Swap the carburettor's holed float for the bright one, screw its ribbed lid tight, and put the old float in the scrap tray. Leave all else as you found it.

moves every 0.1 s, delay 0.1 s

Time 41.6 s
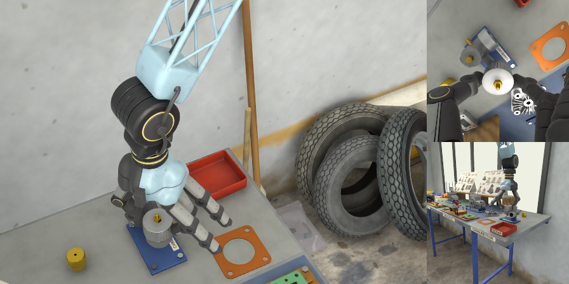C547 R479739428500600500598500479047t500464675i530618662m500534677r470617664e545579458

R500499500500451500500t500525492i500492506m500462486r500492506
R500499500500452500500t500523493i500492505m500464487
R500499500499453500500i500492505m500465488r500495503
R500500500499453500500t500522494i500492505m500466489r500498501e506515521
R501500500499453501500i500492505e510525532
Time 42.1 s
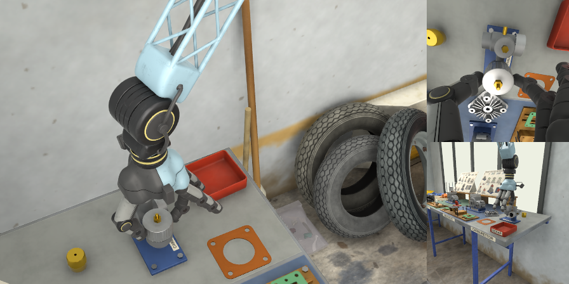C547 R479738428501600500580500560047t500464675i530606671m500534677r470607671e547586469

R501500499500453501500t500521494m500467489r500497502e514537540
R500499500500454501500r500496502e515536537
R500499500499456500500t500520495i500499500m500469490
R500498500499469500500
R500497499500484500500i500499500r500497502
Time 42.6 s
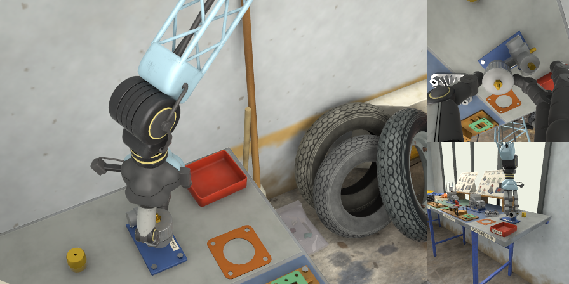C547 R479738428500600500514500599047t500464675i530599675m500534678r470603673e552600483

Rt500519495i500497501m500470490r500496502
hold
R501499500i500497501r500499500
Ri500498501m500471491r500498501
Rr500497501
